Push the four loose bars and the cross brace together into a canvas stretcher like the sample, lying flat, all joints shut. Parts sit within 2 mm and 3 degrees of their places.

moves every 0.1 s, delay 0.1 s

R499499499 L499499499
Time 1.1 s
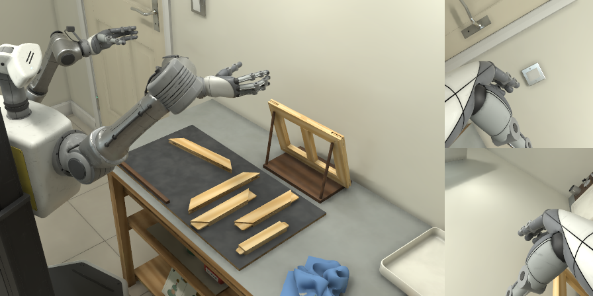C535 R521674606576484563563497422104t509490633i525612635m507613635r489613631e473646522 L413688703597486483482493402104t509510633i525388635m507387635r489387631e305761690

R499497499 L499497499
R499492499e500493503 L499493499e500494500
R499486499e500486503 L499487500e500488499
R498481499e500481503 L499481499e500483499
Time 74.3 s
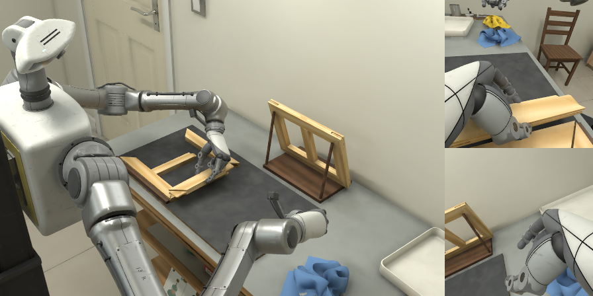C535 R552730506489557581599500513032t513517634i516584636m507547580r489543571e478713391 L483757586453578459434500575021t514476634i516426635m507452568r489454561e405717636

L467497546t500474493e472493516
L467499546t500474493e473492515
L467499546t500474493
L467500546t499474493
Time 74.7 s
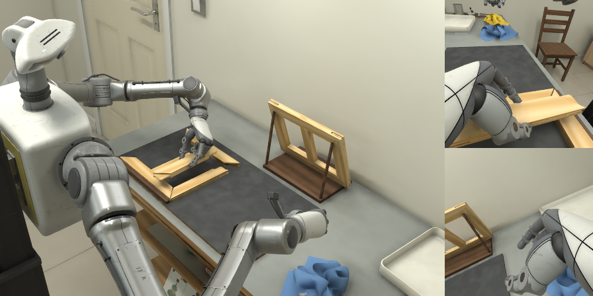C535 R552730506489557581599500513032t513517634i516584636m507547580r489543571e479713391 L469756605453578458434500575021t514476634i516426635m507452568r489454561e391714644

L467501546t499474493
L467502546t499474493
L467503547500501500500t499474493
L467504546t499474493
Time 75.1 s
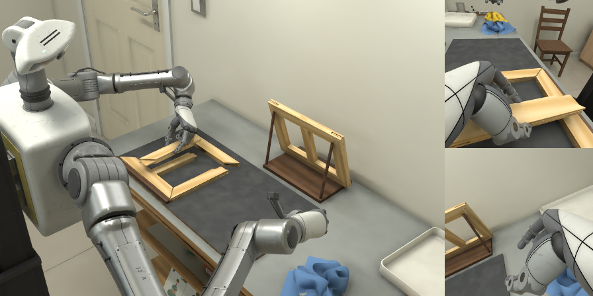C535 R552730506489557581599500513032t513517634i516584636m507547580r489543571e479713391 L455757625453578458434501575021t514476634i516426635m507452568r489454561e379711649

L467505545t499474493e489490506
L470506540500501501500t499474493
L476505533t499474493
L484503521t499474493
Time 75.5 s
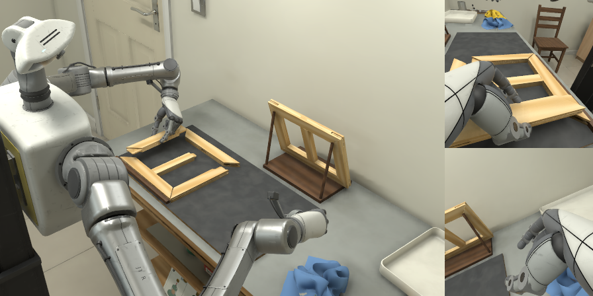C535 R552730506489557581599500513032t513517634i516584636m507547580r489543571e479713391 L441759644453578458434501575021t514476634i516426635m507452568r489454561e373707651

L493501509t499474493
Lt498474493
Lt498474493
Lt498474493
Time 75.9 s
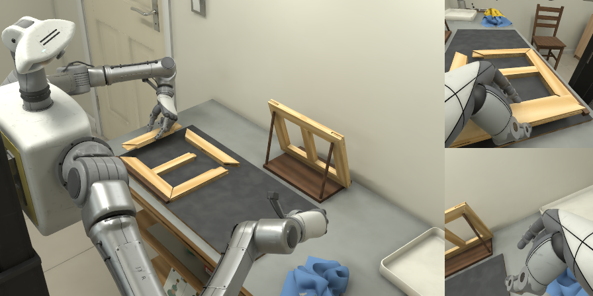C535 R552730506489557581599500513032t513517634i516584636m507547580r489543571e479713391 L437760650453578458435501576021t514476634i516426635m507452568r489454561e372707651

Lt498474493
Lt498474492
Lt498474492
Lt498474492
Lt498474493
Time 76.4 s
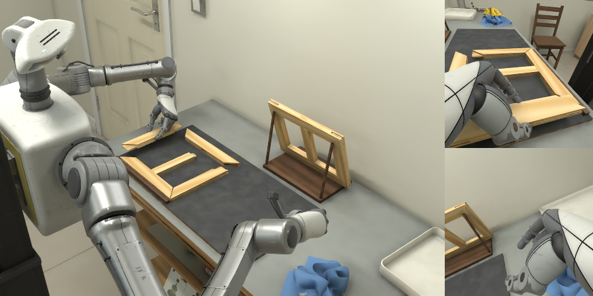C535 R552730506489557581599500513032t513517634i516584636m507547580r489543571e479713391 L437760650452578459435500576021t514476634i516426635m507452568r489454561e372707651

Lt498474493
Lt497474493
L499501499t497474492
L499505499t497474492
L499510500t497474492
L499513500t497474493
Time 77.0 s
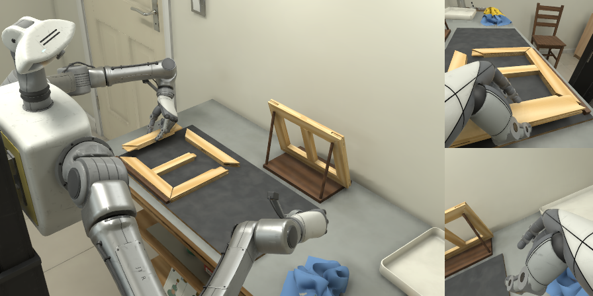C535 R552730506489557581599500513032t513517634i516584636m507547580r489543571e479713391 L437762650452578459435500576021t514476634i516426635m507452568r489454561e372707651

L500513499t497474493
L500511499t497474493
L499508499t497474492i505525492
L498504496t497474492
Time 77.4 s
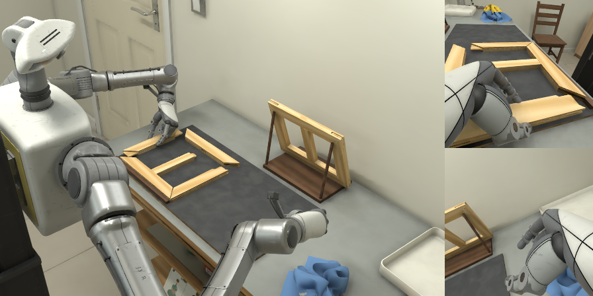C535 R552730506489557581599500513032t513517634i516584636m507547580r489543571e479713391 L437767650452578459435500576021t514476634i516426635m507452568r489454561e374710650

L497500492t496474492
L497500489t496475493
L497500488t497475493i502524492
L497500489500500500500t496475493
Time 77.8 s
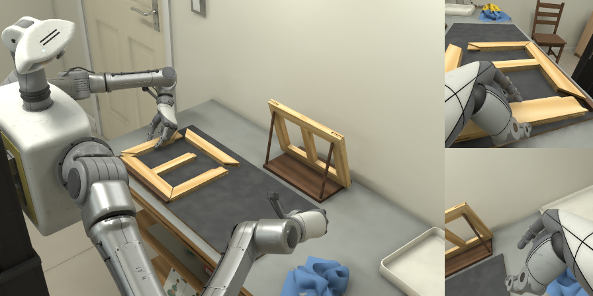C535 R552730506489557581599500513032t513517634i516584636m507547580r489543571e479713391 L437768646452578459435500576021t514476634i519426635m507452568r489454561e372711650

L497500490t496475493
L497500491t497475493
L498500493t497475493
L498500496t497475493
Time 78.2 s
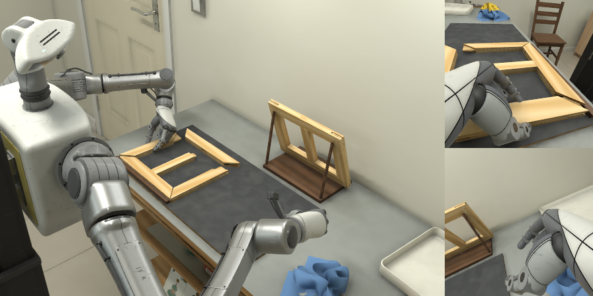C535 R552730506489557581599500513032t513517634i516584636m507547580r489543571e479713391 L436768643452578459435500576021t514475634i519426635m507452568r489454561e369712650

L499500498t497475493
L499500499t497475493
Lt497475493
Lt497475493
L499500500500499500500t497475493
L498500500500497500500t497475493
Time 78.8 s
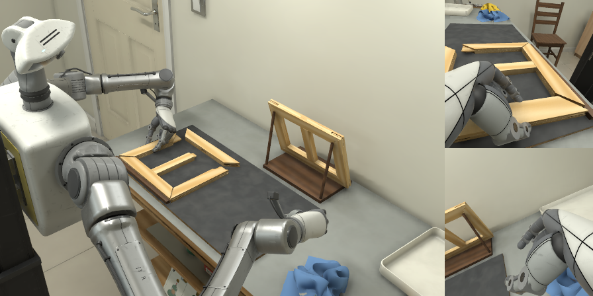C535 R552730506489557581599500513032t513517634i516584636m507547580r489543571e479713391 L436768642452578459435500576021t514476634i519426635m507452568r489454561e369712650

L498500500500496500500t498475493
L498500500500496500500t498475493
Lt498475493
Lt498475493
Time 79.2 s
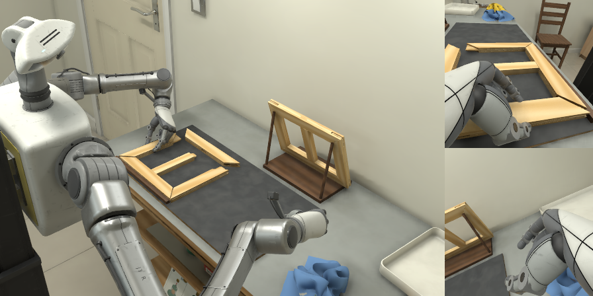C535 R552730506489557581599500513032t513517634i516584636m507547580r489543571e479713391 L436768642454578457431499572021t514475634i519426635m507452568r489454561e367712650

Lt498475493
Lt498475493
Lt498475493
L499500500499499499500t498475493
L499500500499497499500t499475493
L498500500500497500500t499475493
L498500500500497500500t499475493i501524492
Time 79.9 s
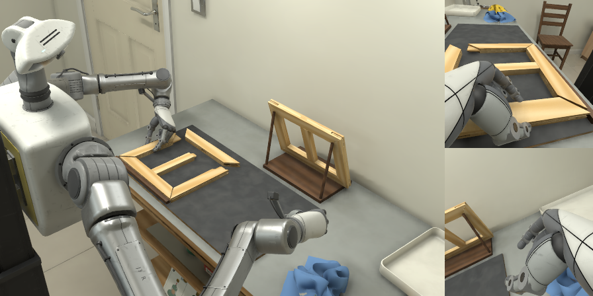C535 R552730506489557581599500513032t513517634i516584636m507547580r489543571e479713391 L436768642455578456430500571021t514475634i519426635m507452568r489454561e366712650

Lt499475493
Lt499475493
Lt499475493
Lt499475493
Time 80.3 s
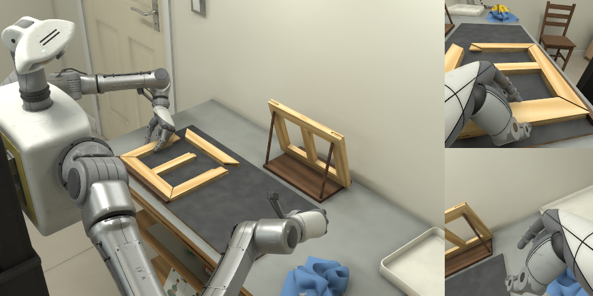C535 R552730506489557581599500513032t513517634i516584636m507547580r489543571e479713391 L436768642456578455428500570021t514475634i518426635m507452568r489454561e365712650

R498499502t500498500i501502500 Lt499481495i501519495
R493499514499496500500t499495500i500505500 Lt499493499i500506499
R488501528499492500500t499492500i500509500 Lt500501500i500499500
R485503539499490500500t498490500i500510500
R482504545499489500500t498489500i500511500 L500499500t500501500
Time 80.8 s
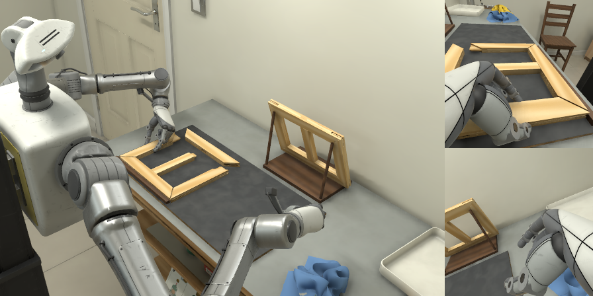C535 R549730512484558580598500519039t512513634i516589636m507547580r489543571e483713394 L436768642456578455428500570022t514476634i518424635m507452568r489454561e365712650

R481505547498488500500t498489500i500511500 L499494500i500499500
R481507547498488500500t498490500i500510500 L499487500t500502500i501498500e499493503
R480508547499488500500 L499482499t499506500i500493500m500501504r500501503e498489505
R480508547499487500500i500502500 L500480500500499501500t498509500i499489500m500501507r500501506
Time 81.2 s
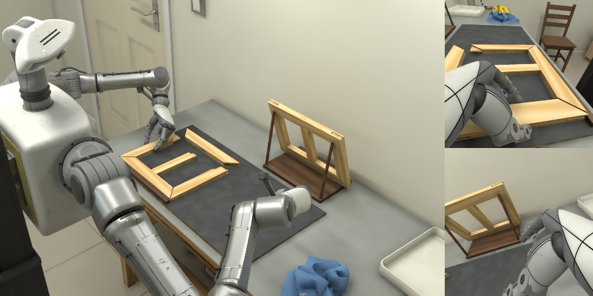C535 R541733532471560575593501536060t510499634i516604636m507547580r489543571e495717405 L436766642456578455428500570025t514478634i518423635m507452568r489454561e364711650

R481509547498487500500 L502484504498495502500t498511500i498488500m500502508r500501506
R481510547498488500500 L506488509496490503500t498511500i498488500m500500507r500501506
R481511547499488499500 L508491512494486505500t498511500i499489500m500500505r500501505
R481512547499488499500 L510492513493484505500t498511500i500489500r500501504
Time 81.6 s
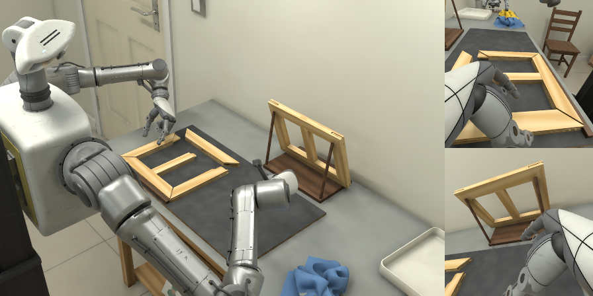C535 R532738553457561567585502553064t510496634i516606636m507547580r489543571e506722422 L437759644458575450423500564042t512489634i516409635m507454576r489455567e363708652

R481513547498488499500 L510494514494483505500t498511500i500489500m500500502
R482514546498489499500 L510494515494483504500
R482515546499489499500 L510495515494482503500
R481516546499488499500 L510496514495482502500
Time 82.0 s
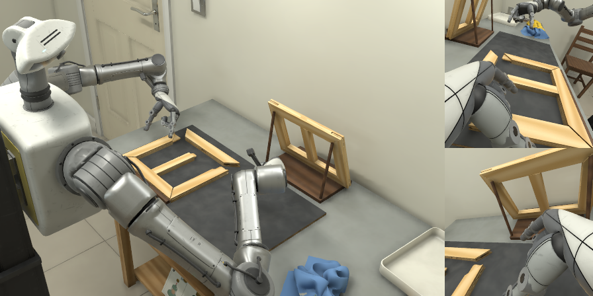C535 R524744573447563556574503567064t510496634i516606636m507547580r489543571e513726441 L443756650467567433410499543063t510503634i516395635m507453580r489456571e365707652

R481516546498488499500 L509498514496482502500
R482517545498489499500 L510498514498481501500
R482518545499489498500 L510500514499481501500
R482518543499490498500 L510501513500481500500e488499500
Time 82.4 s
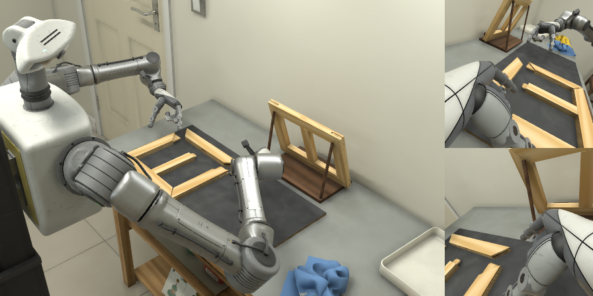C535 R516751593438565544561504579064t510496634i516606636m507547580r489543571e518728462 L448755656486561422401498517064t510504634i516394635m507453580r489456571e361708652

R485516536499492498500 L511502513502481500500
R489512526499494499500 L510503512503481500500
R494506513500497499500 L510505511504481501500
L510506511505482501500
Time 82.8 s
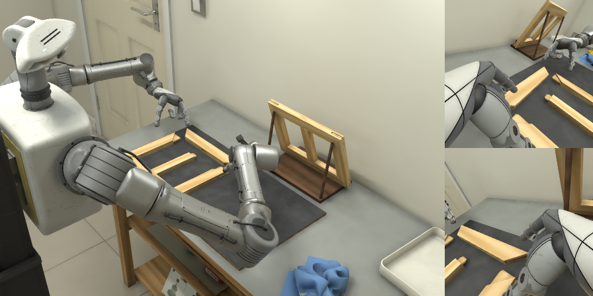C535 R509759609434567534550504587064t510496634i516606636m507547580r489543571e518727480 L454756663507562422401497489064t510504634i516394635m507453580r489456571e355707651

L509506508504485501500
R500499499500500500500 L507505505503489500500
L504503502502493500500
L501501500
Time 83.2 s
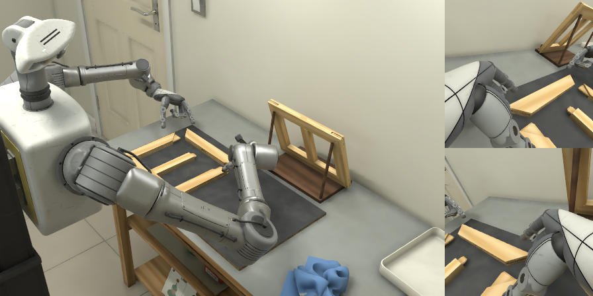C535 R508759610434567534549504587064t510496634i516606636m507547580r489543571e518727482 L458759667522566428406496467064t510504634i516394635m507453580r489456571e350707651

hold
hold
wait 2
R500499498
R501499497 L500498497
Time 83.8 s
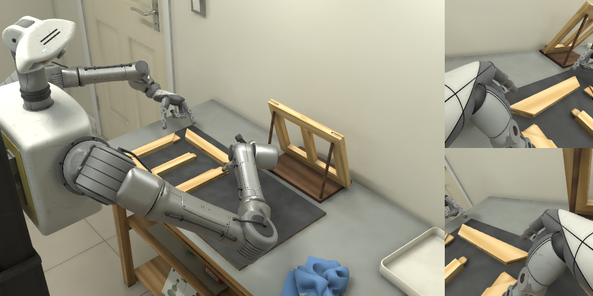C535 R508759610434567534549504587064t510496634i516606636m507547580r489543571e518727482 L459760668524567430407496464064t510504634i516394635m507453580r489456571e349707651

R501499497
hold
L500499499
hold
R500501499 L500501499
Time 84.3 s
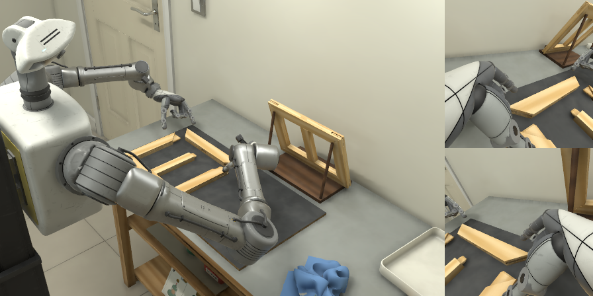C535 R509759609434567534549504587064t510496634i516606636m507547580r489543571e518727481 L459759668524567430407496464064t510504634i516394635m507453580r489456571e349707651

R500507499 L500506499
R499512499 L500511499
R499513500 L500513499
R499513500 L500512499
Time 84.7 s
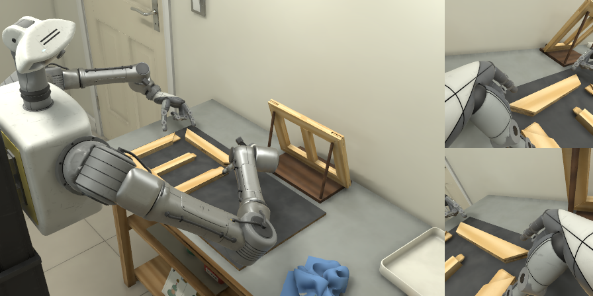C535 R509762609434567534549504587064t510496634i516606636m507547580r489543571e517728482 L459762668524567430407496464064t510504634i516394635m507453580r489456571e350709650

R499511499 L499510499
R498508497 L498507497
R494503494501500500500 L494502494e498498501
R490500491 L490499491
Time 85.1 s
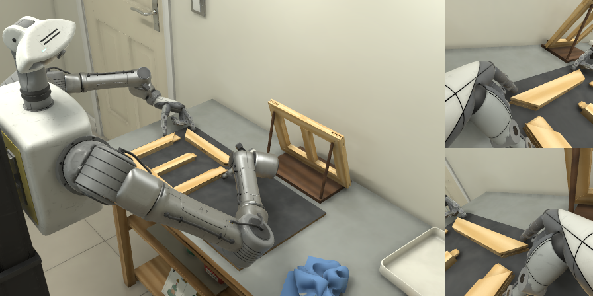C535 R508767610434567534549504587064t510496634i516606636m507547580r489543571e515730482 L459767668524567429407496464064t510504634i516394635m507453580r489456571e351711649

R488498488 L487498489
R486499487 L486499487
R485499487e498503489 L486499487
R486499488 L487499487500501500500
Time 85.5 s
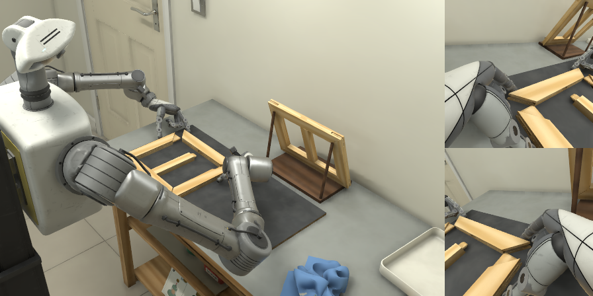C535 R503767605434567535549503587064t510496634i516606636m507547580r489543571e514733477 L454768663524567430407496464064t510504634i516394635m507453580r489456571e344709649

R490499490 L490499490
R493500492 L492499492
R494500494 L494499494
R494499495 L495499494
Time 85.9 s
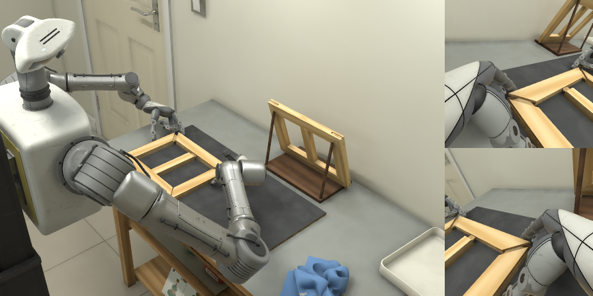C535 R499767601434567535549503587064t510496634i516606636m507547580r489543571e513734472 L449768659524567430406496465064t510504634i516394635m507453580r489456571e339708648

R495499495 L495499495
R496499496 L496498496
R498499497
hold
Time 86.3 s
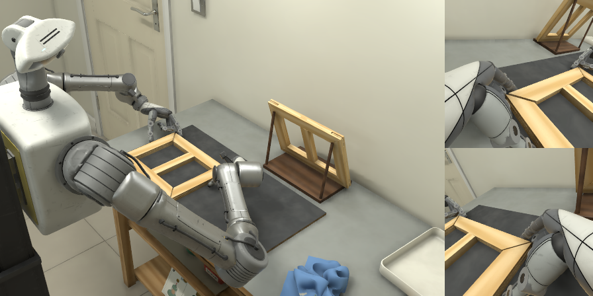C535 R497767600434567535549503587064t510496634i516606636m507547580r489543571e512735471 L447768658524567430406496465064t510504634i516394635m507453580r489456571e336708648

L500499499
hold
R499499500 L501499498
R498499503 L504499496
R496499505i501499500 L505499494
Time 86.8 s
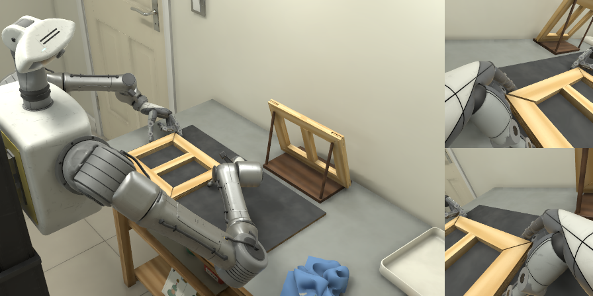C535 R497767600434567534549503587064t510496634i516606636m507547580r489543571e512735471 L447768657524567430406496465064t510504634i516394635m507453580r489456571e336708648

R496499505i500499500 L505499493
R496499504 L504499494
R497499503500500500500t500499500 L504498495
R498499502t500504501i500496501r500500499 L503498496
